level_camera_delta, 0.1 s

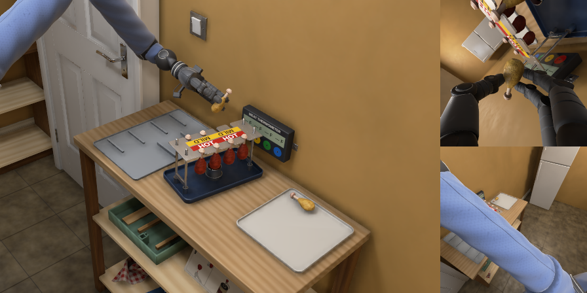R 54 871 1486, 73 21 -65, 40 64 66, 24, tips 0 -28 176, 15 26 178, -15 12 178. Base. Camera 1103, 4 58 81, 100 -6 0

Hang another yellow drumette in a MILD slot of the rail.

R483529506510514482485t500509498i500493498m500494498 B500500500
